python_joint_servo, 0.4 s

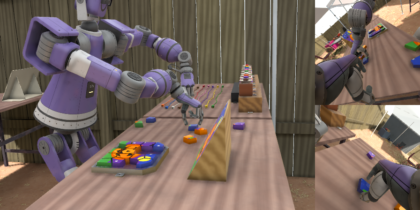R joints 80 -14 -92 80 23 -83 80, 399 246 875, 0 0 -100, 95 30 0, 27, tips 15 17 125, 15 76 125, 6 43 74, -10 40 66. L joints 83 106 -89 112 129 -46 -78, 297 401 937, 0 0 -100, -50 87 0, 28, tips 16 -17 107, 16 -77 108, 6 -43 74, -10 -40 66. Torso joints 469. Base. Camera 976 -1073 1252, -49 85 -20, 87 49 -6
right.servo_j([1.398, -0.245, -1.610, 1.405, 0.399, -1.447, 1.390])
right.gripper.move(0.027)
right.move_thumb(0.015, 0.017, 0.125)
right.move_index(0.015, 0.076, 0.125)
right.move_middle(0.006, 0.043, 0.074)
right.move_ring(-0.010, 0.040, 0.066)
left.servo_j([1.445, 1.854, -1.550, 1.960, 2.246, -0.809, -1.364])
left.gripper.move(0.028)
left.move_thumb(0.016, -0.017, 0.107)
left.move_index(0.016, -0.077, 0.108)
left.move_middle(0.006, -0.043, 0.074)
left.move_ring(-0.010, -0.040, 0.066)
torso.move(0.469)
base.move(0.000, 0.000, 0.000)

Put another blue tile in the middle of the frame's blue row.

right.servo_j([1.384, -0.246, -1.620, 1.388, 0.386, -1.428, 1.393])
right.gripper.move(0.014)
right.move_thumb(0.015, 0.027, 0.125)
right.move_index(0.015, 0.065, 0.125)
left.gripper.move(0.029)
left.move_thumb(0.016, -0.017, 0.106)
left.move_index(0.016, -0.076, 0.108)
left.move_ring(-0.010, -0.040, 0.065)
